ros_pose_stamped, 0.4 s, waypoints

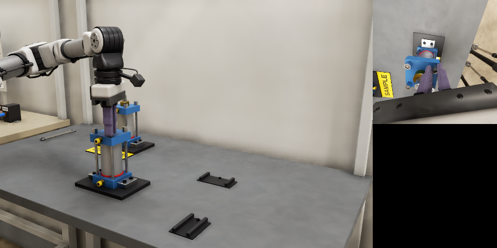R 516 -231 172, -1 0 -100, -93 -37 0, 12. Base. Camera -179 -897 430, 82 52 -25, 53 -85 0
pose: {position: {x: 0.5160, y: -0.2307, z: 0.1716}, orientation: {x: -0.827, y: 0.563, z: 0.004, w: 0.000}}
gripper: {position: 0.0122}
base: {forward: 0.0000, left: 0.0000, turn_left: 0.000}

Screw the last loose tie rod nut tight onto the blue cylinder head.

gripper: {position: 0.0272}
base: {forward: -0.0001, left: -0.0001, turn_left: 0.000}
